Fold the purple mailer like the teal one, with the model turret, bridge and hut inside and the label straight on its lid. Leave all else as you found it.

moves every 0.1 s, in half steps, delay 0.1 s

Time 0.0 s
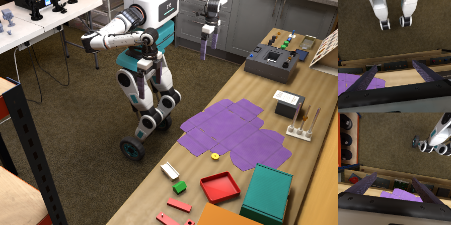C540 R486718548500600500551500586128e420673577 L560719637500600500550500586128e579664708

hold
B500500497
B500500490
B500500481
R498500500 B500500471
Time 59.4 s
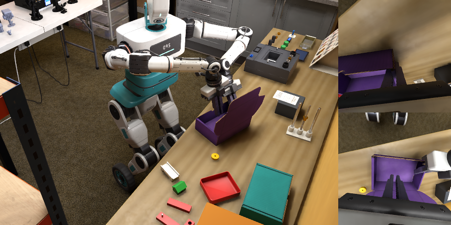C540 R571739536522597505577479560000e484663515 L595760554535582455578500562009e608698650

R593508541516498505500e595546555
R590508543510498503500e588542567
R578506546504498502500e574534572
R564506543e555526566
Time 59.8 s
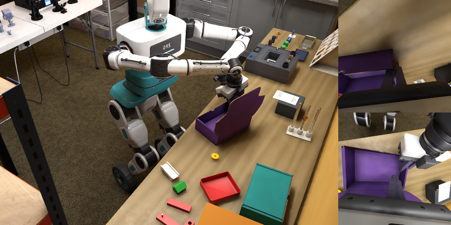C540 R590741546518597515576476560000e503672529 L595760554535582455578500562009e608698650

R542516529e536522545
R523526514e518518523
R510530503
R504528500
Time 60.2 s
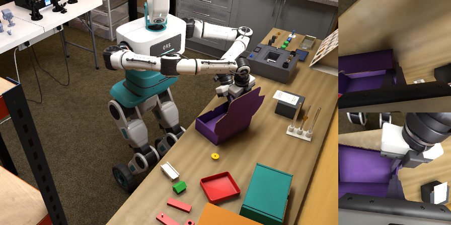C540 R596744550518597515576477560000e509676536 L595760554535582455578500562009e608698650

R500530500
R500536500 L500500500500500500510
R500538500500500502500 L500500500500500500507
R500538500
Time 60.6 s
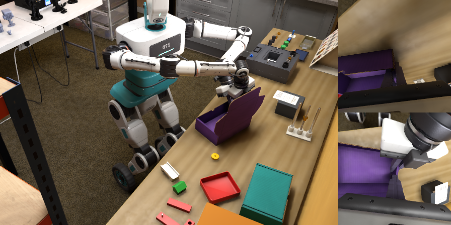C540 R596746550520597515576475560000e509677535 L595760554535582455578500562011e608698650

hold
hold
hold
hold
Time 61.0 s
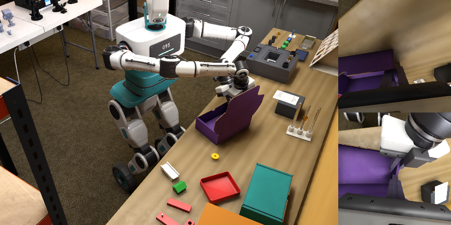C540 R597746550520597516576474560000e508678534 L595760555536582455578500562016e608698650

R498536498
R498538498
R498540498
hold
R498528500
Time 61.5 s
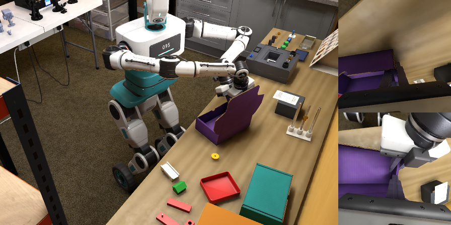C540 R597746550521596516576474560000e508678534 L595760555536582455578500562016e608698650

R498516500
R500514500
R500512500
hold
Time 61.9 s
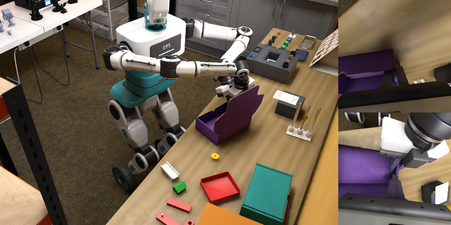C540 R596746550519597515576475560000e509678535 L595760554536582455578500562016e608698650

hold
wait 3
L502504500
hold
hold
